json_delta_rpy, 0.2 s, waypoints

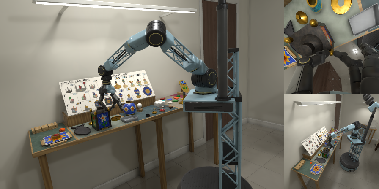R 719 258 151, 5 2 -100, -90 -43 -6, 11, tips 0 -19 175, 30 95 176, 0 15 177, -30 100 174. Base. Camera -53 1395 502, 39 -90 -20, -92 -38 -9

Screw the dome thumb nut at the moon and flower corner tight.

{"arm": {"position": {"x": -1.0, "y": 1.7, "z": -2.1}, "rotation": {"roll": 0.3, "pitch": 0.1, "yaw": -23.6}, "grip": 0.00, "thumb": {"thumb_x": 0.0, "thumb_y": 22.5, "thumb_z": -10.8}, "index": {"index_x": 0.0, "index_y": -0.1, "index_z": 0.1}, "middle": {"middle_x": 0.0, "middle_y": -32.8, "middle_z": -17.3}, "ring": {"ring_x": 0.0, "ring_y": -0.1, "ring_z": 0.1}}, "base": {"forward": 0.3, "left": 0.0, "turn_left": 0.1}}
